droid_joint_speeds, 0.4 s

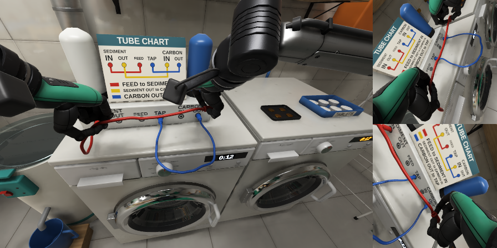R joints 133 53 -93 128 69 -88 50, 509 -149 120, 16 -33 -93, 95 30 6, 3, tips 19 34 106, 18 58 108, 7 45 63, -11 43 56, -22 42 51. L joints 132 63 -93 129 89 -66 28, 473 113 104, 7 7 -99, -76 65 -1, 0, tips 17 -41 105, 19 -51 107, 6 -45 64, -10 -43 56, -22 -42 51. Torso joints 126. Base. Camera 219 -19 319, 76 -19 -62, -20 -98 6

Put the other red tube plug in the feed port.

[-0.02, -0.15, -0.06, 0.08, -0.13, 0.02, -0.28, 1.00, 0.000, 0.000, 0.000, 0.000, 0.000, 0.000, 0.000, 0.000, 0.000, 0.000, 0.000, 0.000, 0.000, 0.000, 0.000, -0.09, 0.13, -0.06, 0.13, -0.15, 0.04, -0.17, 0.80, -0.001, 0.042, 0.006, -0.008, -0.055, 0.005, 0.000, 0.003, 0.023, 0.000, 0.000, 0.010, -0.001, 0.000, 0.012, 0.000, 0.000, 0.000, 0.000]
